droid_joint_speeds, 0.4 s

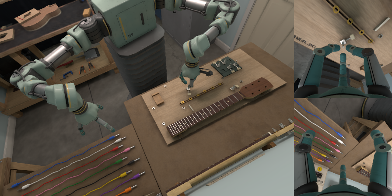R joints 89 74 -80 109 -129 121 84, 419 -423 167, 1 0 -100, 0 100 0, 142, tips 0 -82 147, 71 41 147, -71 41 147. L joints 84 27 -89 108 -131 109 14, 459 90 82, 0 0 -100, 86 -51 0, 18, tips 0 17 147, 15 -8 146, -15 -8 146. Torso joints 397. Base. Camera 795 -282 739, -51 17 -84, 53 83 -16

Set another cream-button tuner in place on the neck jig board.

[0.00, 0.00, 0.00, 0.00, 0.00, 0.00, 0.00, 0.00, 0.000, 0.000, 0.000, 0.000, 0.000, 0.000, 0.000, 0.000, 0.000, -0.09, 0.00, -0.03, -0.04, -0.04, -0.08, -0.02, 0.88, 0.000, 0.000, 0.000, 0.000, 0.000, 0.000, 0.000, 0.000, 0.000, 0.000, 0.000, 0.000, 0.000]
